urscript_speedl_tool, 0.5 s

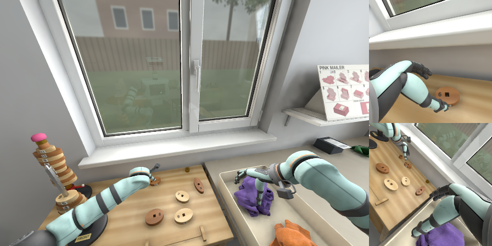R 218 407 287, -19 98 -9, -46 0 89, 77, tips 12 -5 105, 18 84 105, 4 84 105. L -194 548 478, 32 86 40, 79 0 -61, 67, tips 13 1 105, 18 -79 105, 3 -79 105. Base. Head 3 18. Camera 628, 0 43 90, 100 1 0

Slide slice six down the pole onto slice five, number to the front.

speedl(in_tool([-0.001, -0.001, 0.000, 0.00, 0.00, 0.00]), a=5) # right
rq_move(12) # right
set_thumb([0.000, 0.000, 0.000]) # right
set_index([0.000, 0.000, 0.000]) # right
set_middle([0.000, 0.000, 0.000]) # right
speedl(in_tool([0.005, -0.002, 0.067, 0.03, -0.01, -0.06]), a=5) # left
rq_move(42) # left
set_thumb([0.000, 0.000, 0.000]) # left
set_index([0.000, 0.000, 0.000]) # left
set_middle([0.000, 0.000, 0.000]) # left
set_base([0.000, 0.000, 0.000])
set_head([0.00, 0.00])
